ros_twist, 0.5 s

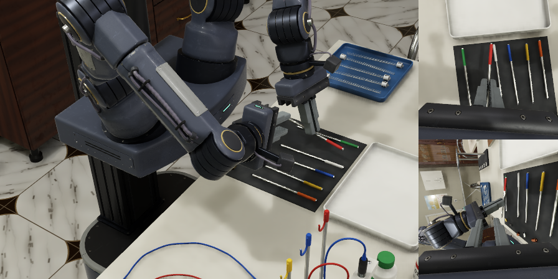R 460 -162 146, 0 94 -34, 0 -34 -94, 20. L 462 -36 55, 33 -9 -94, -20 -98 2, 5. Camera 938 -1023 896, -47 62 -62, 82 57 -5

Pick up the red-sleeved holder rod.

right_twist: {linear: {x: 0.000, y: 0.000, z: 0.000}, angular: {x: 0.00, y: 0.00, z: 0.00}}
right_gripper: {position: 0.020}
left_twist: {linear: {x: 0.001, y: -0.004, z: 0.051}, angular: {x: -0.11, y: 0.02, z: -0.70}}
left_gripper: {position: 0.000}
